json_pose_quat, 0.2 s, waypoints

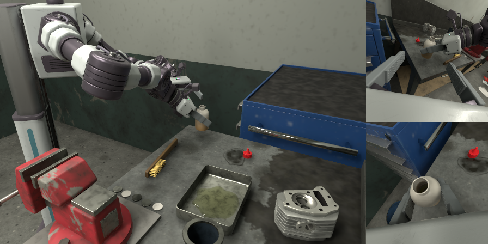R 552 -324 924, 77 -5 -64, -7 -100 0, 49. L 517 -185 970, 18 -96 -22, -98 -19 5, 104. Camera 240 -1188 1358, 22 87 -43, 97 -25 0
{"right": {"position": [0.552, -0.324, 0.924], "rotation": [0.015, 0.905, -0.032, 0.424], "gripper": 0.049}, "left": {"position": [0.517, -0.185, 0.970], "rotation": [0.413, 0.613, -0.482, 0.470], "gripper": 0.104}}

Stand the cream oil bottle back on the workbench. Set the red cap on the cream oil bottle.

{"right": {"position": [0.551, -0.321, 0.896], "rotation": [0.010, 0.906, -0.025, 0.421], "gripper": 0.040}, "left": {"position": [0.512, -0.204, 0.939], "rotation": [0.397, 0.610, -0.496, 0.473]}}
